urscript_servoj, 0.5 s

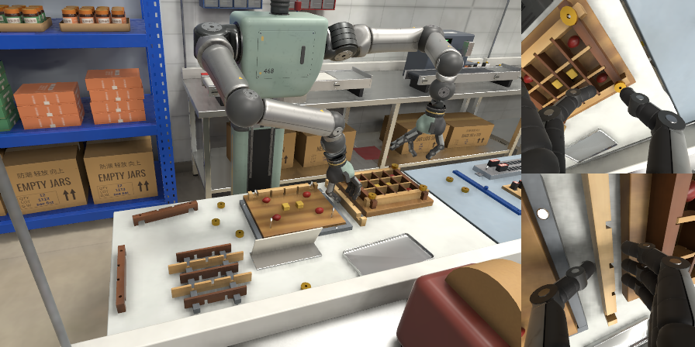R joints 74 2 -104 96 -55 -17 88, 375 168 38, 0 35 -94, 0 94 35, 32, tips 0 -26 145, 23 24 147, 0 24 147, -23 24 147. L joints 133 85 -138 120 -83 0 -5, 377 455 171, 0 0 -100, 62 78 0, 28, tips 0 24 145, 23 -101 131, 0 -22 147, -23 -103 129. Torso joints 783. Base. Camera 1252 -458 713, -81 29 -50, 31 95 4
servoj([1.3000, 0.0297, -1.8207, 1.6722, -0.9661, -0.3022, 1.5305]) # right
rq_move(190) # right
set_thumb([0.000, -0.026, 0.145]) # right
set_index([0.023, 0.024, 0.147]) # right
set_middle([0.000, 0.024, 0.147]) # right
set_ring([-0.023, 0.024, 0.147]) # right
servoj([2.3136, 1.4826, -2.4085, 2.0903, -1.4541, 0.0035, -0.0906]) # left
rq_move(198) # left
set_thumb([0.000, 0.024, 0.145]) # left
set_index([0.023, -0.101, 0.131]) # left
set_middle([0.000, -0.022, 0.147]) # left
set_ring([-0.023, -0.103, 0.129]) # left
set_torso([0.783])
set_base([0.000, 0.000, 0.0000])

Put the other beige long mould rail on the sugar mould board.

servoj([1.2822, 0.0273, -1.8324, 1.6542, -0.9473, -0.3119, 1.5097]) # right
rq_move(215) # right
set_thumb([0.000, -0.018, 0.145]) # right
set_index([0.023, 0.016, 0.147]) # right
set_middle([0.000, 0.016, 0.147]) # right
set_ring([-0.023, 0.016, 0.147]) # right
set_thumb([0.000, 0.024, 0.144]) # left
set_index([0.023, -0.103, 0.128]) # left
set_base([0.000, 0.000, 0.0005])
